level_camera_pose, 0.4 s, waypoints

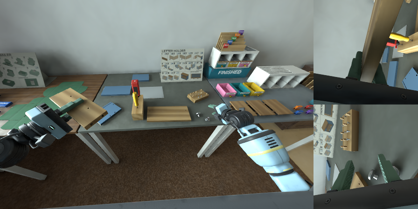R 364 504 462, -9 57 81, 52 73 -45, 50. L -283 273 280, 52 0 85, 1 100 0, 16. Base. Head -3 45. Camera 1344, 0 70 71, 100 0 0
R591626365491557581552573455050 L429568320552500585501600500016 B500500500 E500500

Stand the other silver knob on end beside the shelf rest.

R591627369495570571509571430050 L430568320552500585501600500000 B499500500
